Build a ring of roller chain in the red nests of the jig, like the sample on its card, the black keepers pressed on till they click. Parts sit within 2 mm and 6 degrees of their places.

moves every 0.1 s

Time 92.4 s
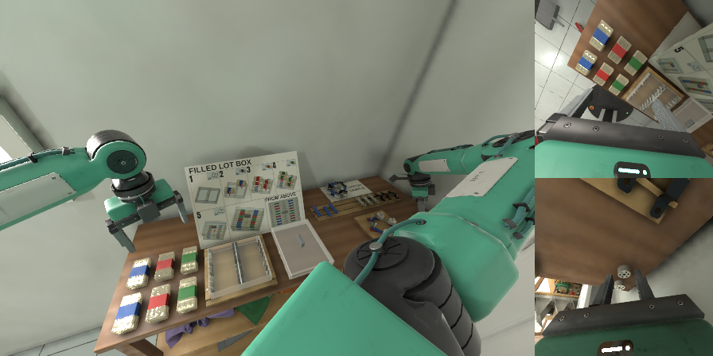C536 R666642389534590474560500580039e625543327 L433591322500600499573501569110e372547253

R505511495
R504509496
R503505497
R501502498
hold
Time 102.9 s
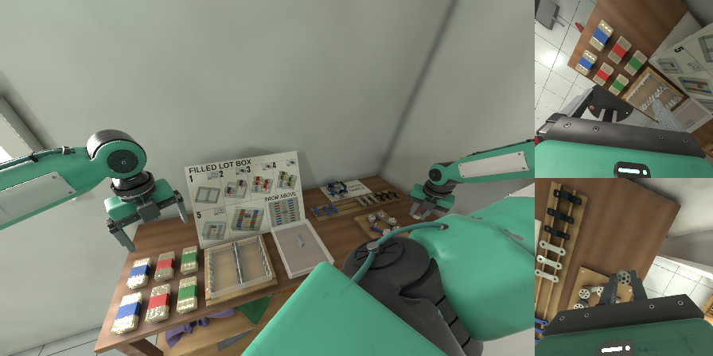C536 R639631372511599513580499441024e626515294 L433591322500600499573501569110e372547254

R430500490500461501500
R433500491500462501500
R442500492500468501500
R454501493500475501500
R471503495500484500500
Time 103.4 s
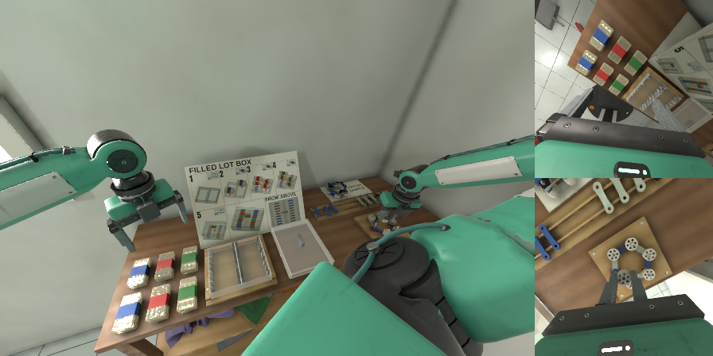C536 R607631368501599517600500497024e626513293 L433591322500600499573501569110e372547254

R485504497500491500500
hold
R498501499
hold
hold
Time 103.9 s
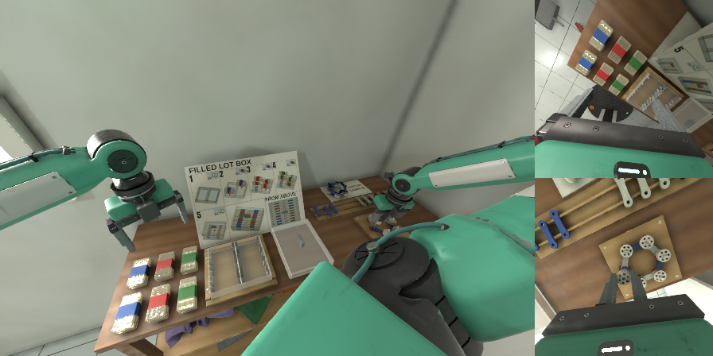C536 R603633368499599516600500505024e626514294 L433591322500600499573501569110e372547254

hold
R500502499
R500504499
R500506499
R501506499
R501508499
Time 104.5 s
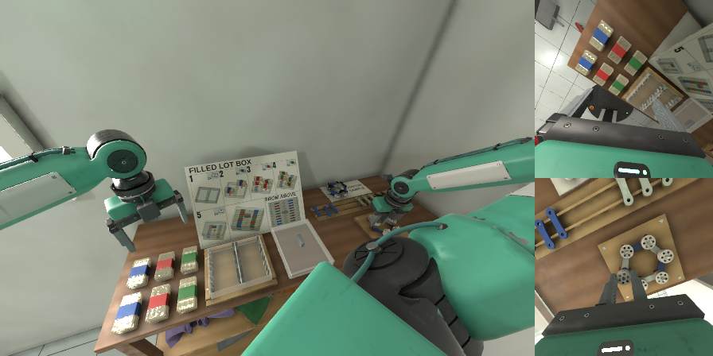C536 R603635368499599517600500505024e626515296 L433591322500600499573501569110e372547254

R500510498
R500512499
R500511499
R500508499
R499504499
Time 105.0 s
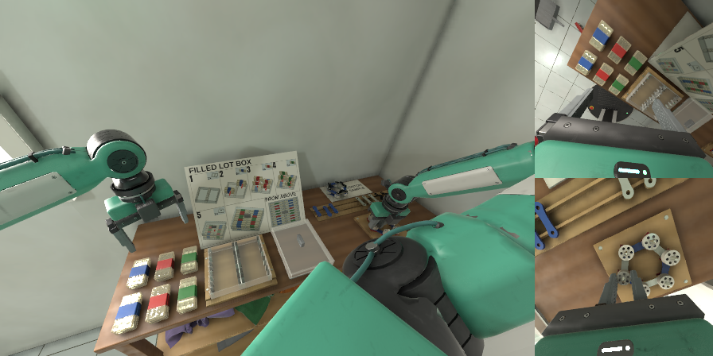C536 R604641368499599516600500505024e626517300 L433591322500600499573501569110e372547254

R500501499
hold
hold
R500500499500500500510
R500500499500500500509
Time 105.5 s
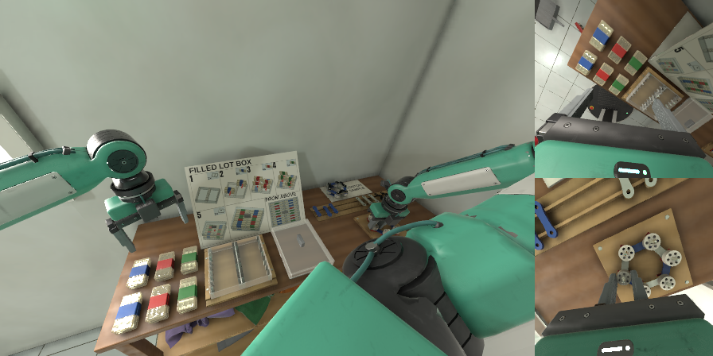C536 R604642368499599516600500505034e626517301 L433591322500600499573501569110e372547254

hold
hold
R500498498
hold
hold
hold
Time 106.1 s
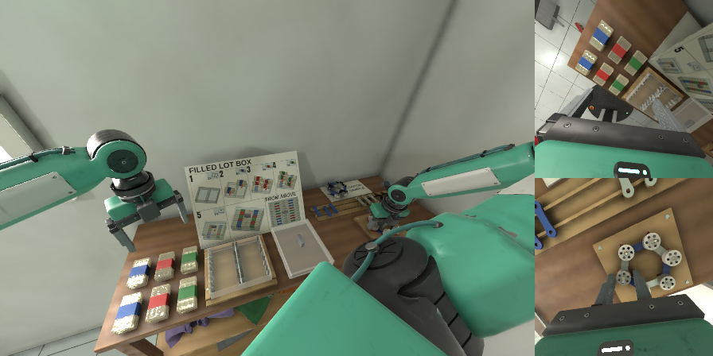C536 R604642368499599516600500505033e626517301 L433591322500600499573501569110e372547254

R500492499
R500484499
R499476499
R497475501500500500490
R488482510498498500500
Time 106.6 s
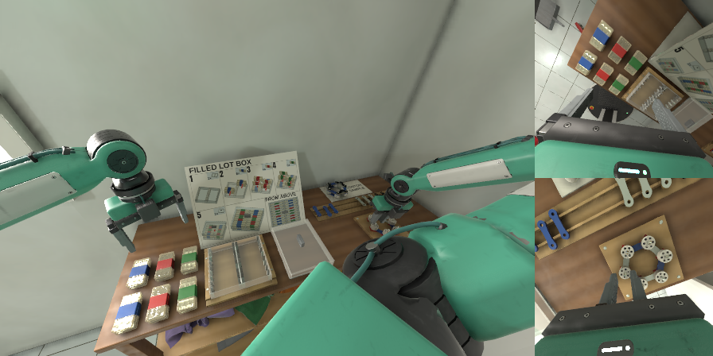C536 R603633369499599516600500505023e626514296 L433591322500600499573501569110e372547254

R478493519496495500500
R466499531495492499500
R457500539494490499500
R453501541493490499500
R455502538494490499500
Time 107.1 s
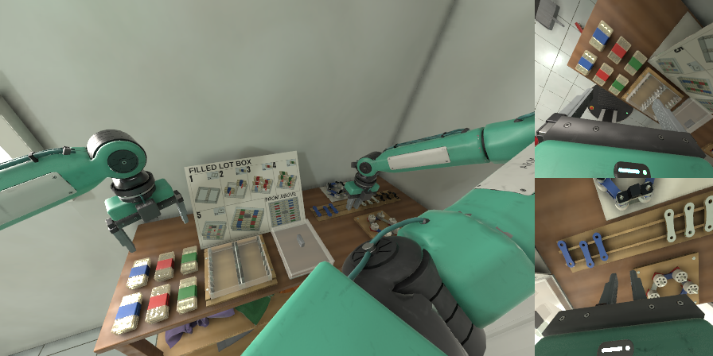C536 R583633387499600505598500520023e624523315 L433591322500600499573501569110e372547254

R463507531495492499500
R473512523496494499500
R484513514498496499500
R492511506
R497507501
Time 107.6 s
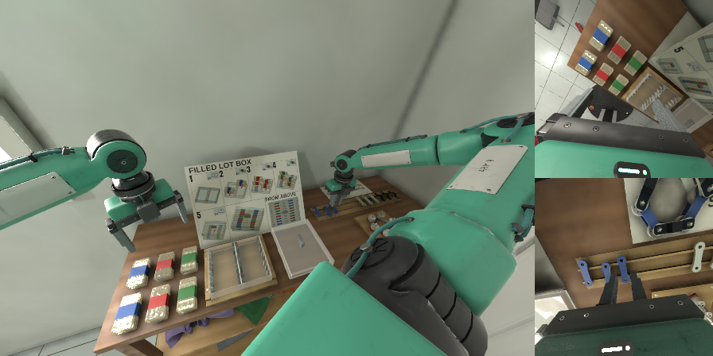C536 R572639396500600499596500528023e621536330 L433591322500600499573501569110e372547253

R500503500
hold
hold
hold
R500502499
R500506499
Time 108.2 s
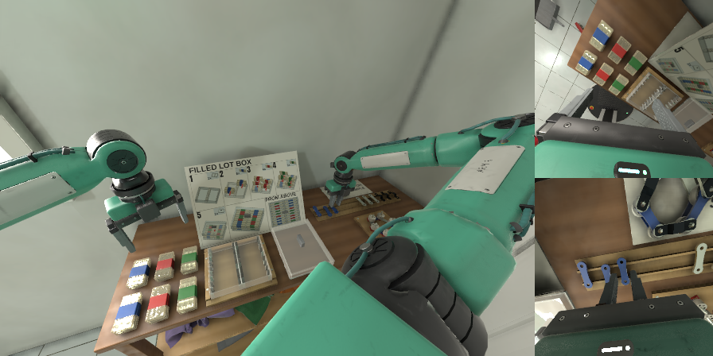C536 R573640396500600500596500528023e620537331 L433591322500600499573501569110e372547254

R500509499
R500510499
R500508499
R500505499
hold
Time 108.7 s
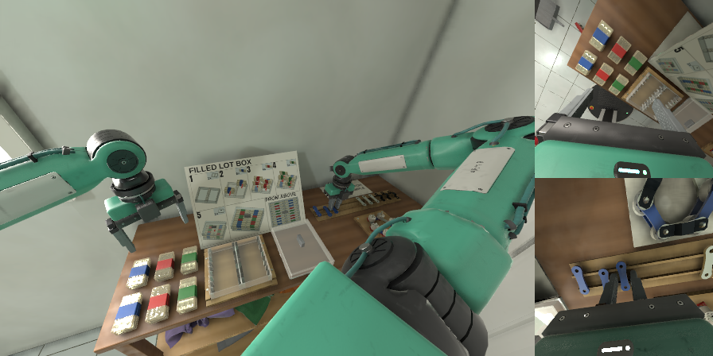C536 R573645396500600500596500528023e620539333 L433591322500600499573501569110e372547253

hold
R500499499500500501477
hold
R500499499500500500500
hold
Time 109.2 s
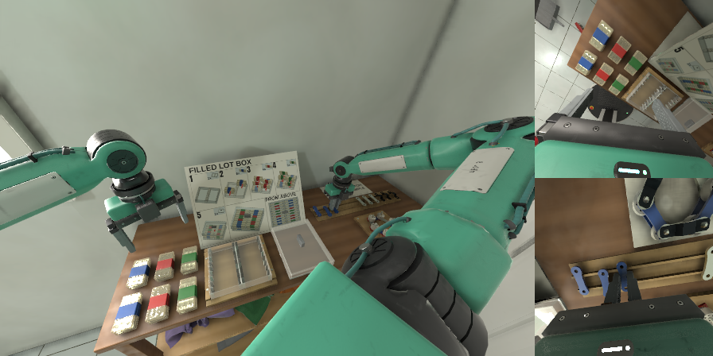C536 R573645396499600500596501528012e620539333 L433591322500600499573501569110e372547253

hold
hold
R500490499
R501481498
R508470494500502500500
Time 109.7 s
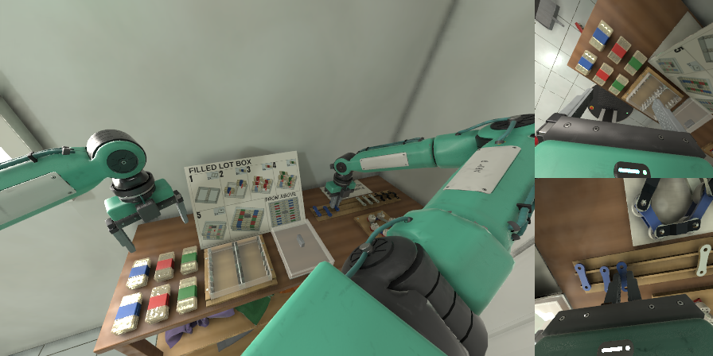C536 R573640396500600500596501528012e620537331 L433591322500600499573501569110e372547253

R518466489500505500500e509482477
R536475480500510500500e510476469
R550489472500515500500
R559497467500517500500
R561498466500518500500
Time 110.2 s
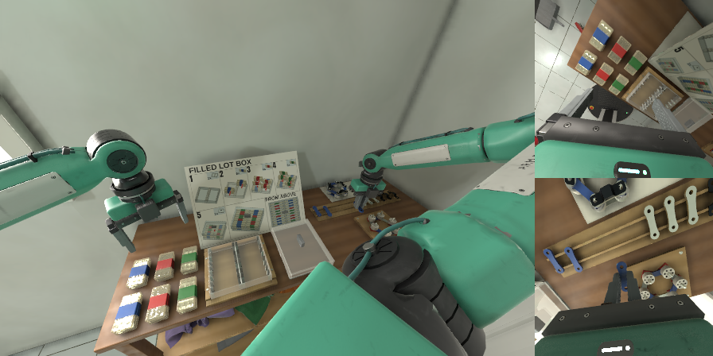C536 R596632384500600500600500506012e624524315 L433591322500600499573501569110e372547254

R561499465500518500500
R559499467500517500500
R550499472500514500500
R540500477499511499500
R525502485499507499500
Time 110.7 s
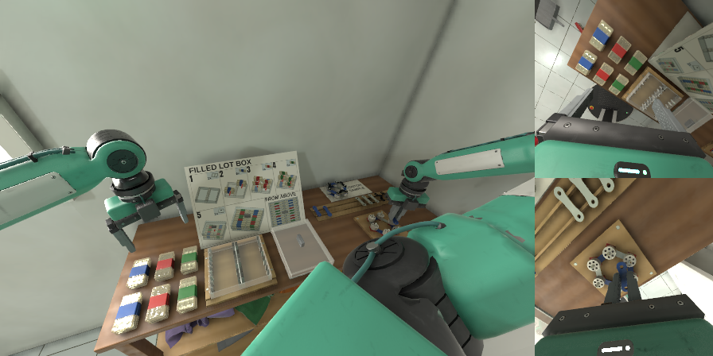C536 R621632370500600500598500480012e626517299 L433591322500600499573501569110e372547254

R513503492500504499500
R504502497
R501501498
hold
hold
hold
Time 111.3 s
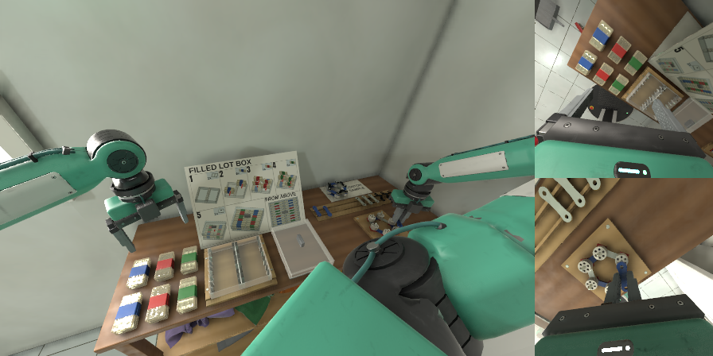C536 R623634369500600500597500478012e627517298 L433591322500600499573501569110e372547254

R500502499500500501500
R500505500
R500506500
R500506499
R500506499
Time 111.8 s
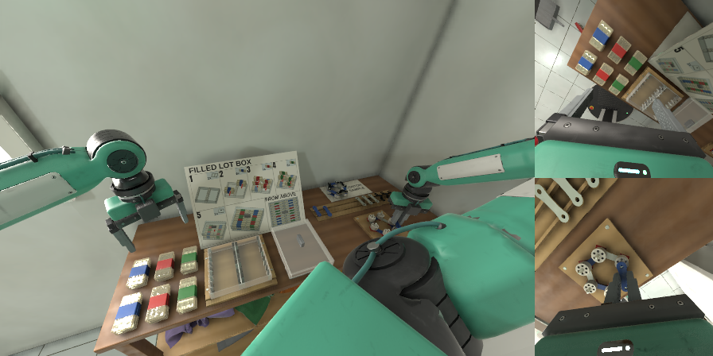C536 R623637369499600500597500478012e627519299 L433591322500600499573501569110e372547254

R500507498
R500506498
R500503499
R500501499
hold
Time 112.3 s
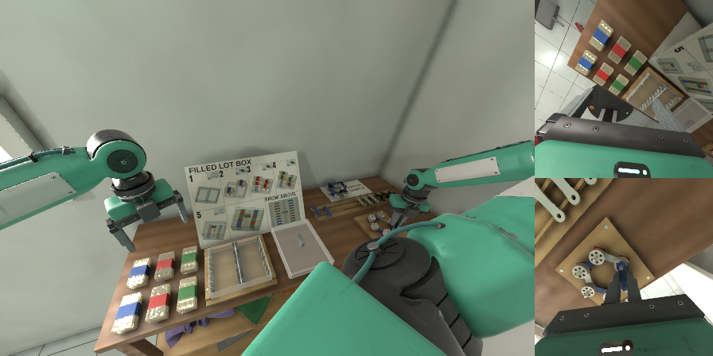C536 R623639369500600500597500478012e628520301 L433591322500600499573501569110e372547254

R500500499499500500500
hold
hold
R500500498500500500511
hold
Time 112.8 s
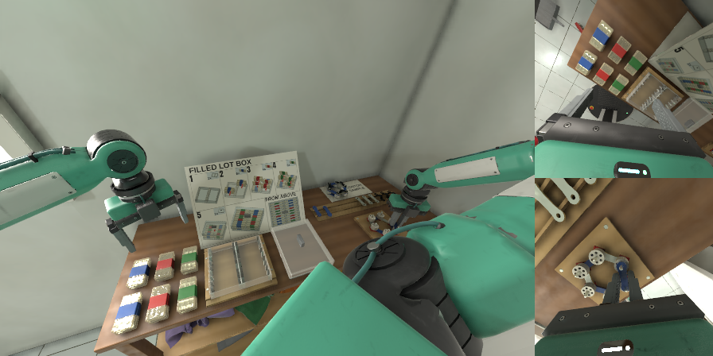C536 R624639369500600499597500478023e628520301 L433591322500600499573501569110e372547254

hold
hold
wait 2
R500491499
R499484499
R497481500
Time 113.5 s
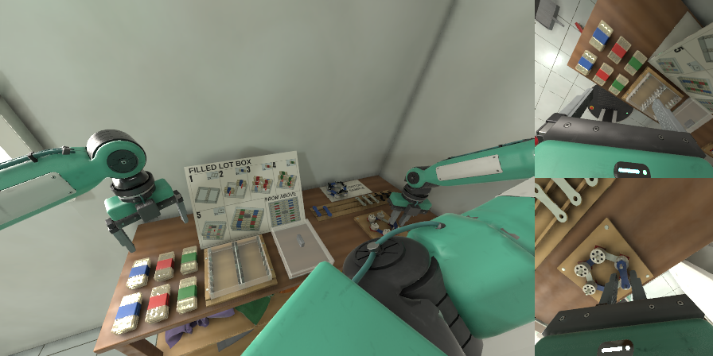C536 R623637369500600499597500478023e627519300 L433591322500600499573501569110e372547254

R491483502500498500500
R476489509500494500500
R459496515500491500500
R446500520500488500500
R440499522501486500500
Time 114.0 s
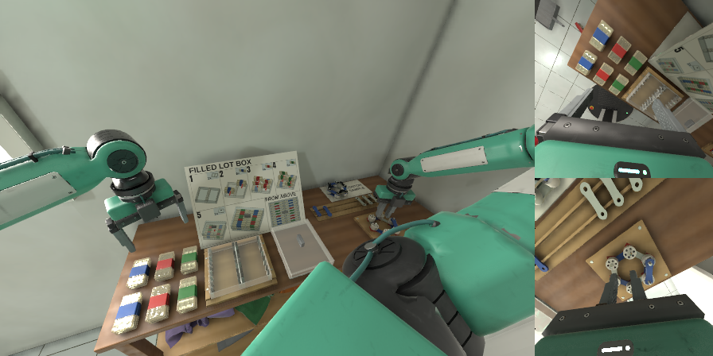C536 R608632375500600499599500489023e625518305 L433591322500600499573501569110e372547254

R437499523501486500500
R437499523500486500500
R439500523500486500500
R442501521501487501500
R451506517501489501500
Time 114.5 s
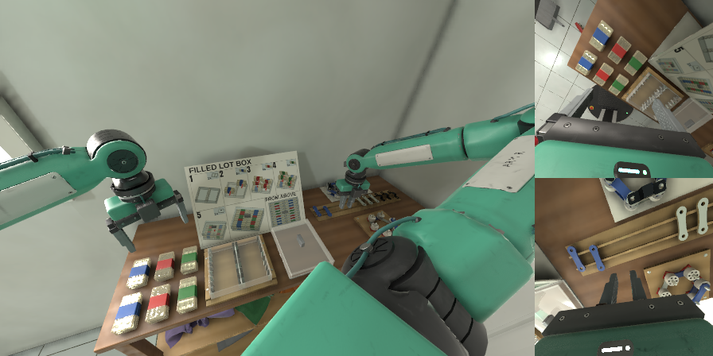C536 R576633387500600499599500515023e622527323 L433591322500600499573501569110e372547254

R463511513501492500500
R477513508500495500500
R489512504
R496508500501499500500
R499503499501499500500
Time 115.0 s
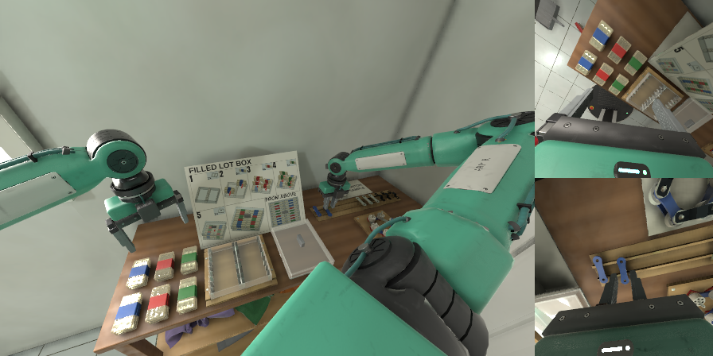C536 R565639392500600499597500523023e619536332 L433591322500600499573501569110e372547253

R500500498
hold
hold
hold
R500502499500501500500
R500505499
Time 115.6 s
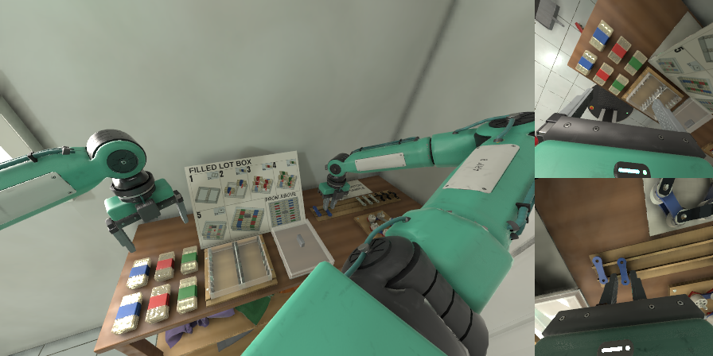C536 R565640392500600500597500523023e619537333 L433591322500600499573501569110e372547254

R500509499500501500500
R500510499
R500508499
R500504499
R500501499
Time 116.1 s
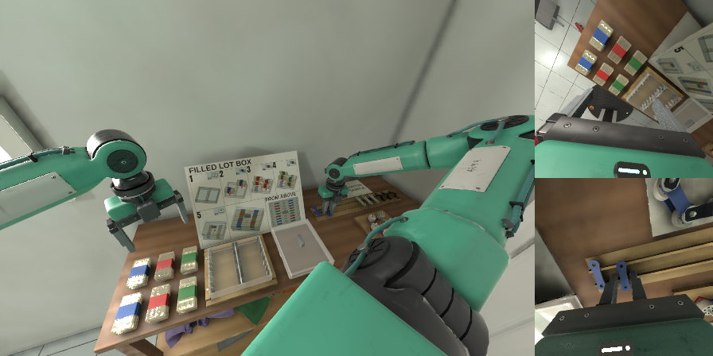C536 R565645392500600499598500522023e619539334 L433591322500600499573501569110e372547253

hold
R500499499500500500477
hold
hold
hold
hold
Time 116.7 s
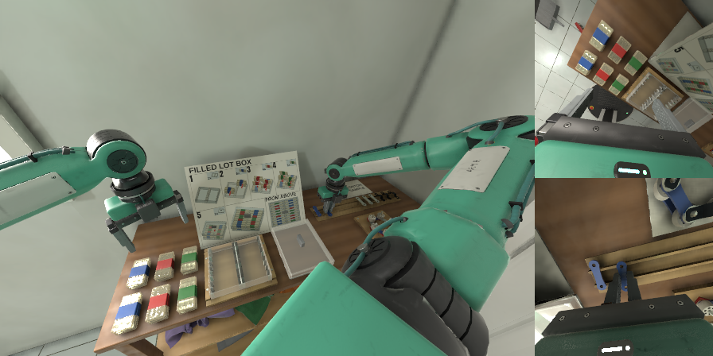C536 R565645392500600499598500522012e619539334 L433591322500600499573501569110e372547253

hold
R500491499
R501483498
R506472495501498500500
R513466490500495500500e508481479
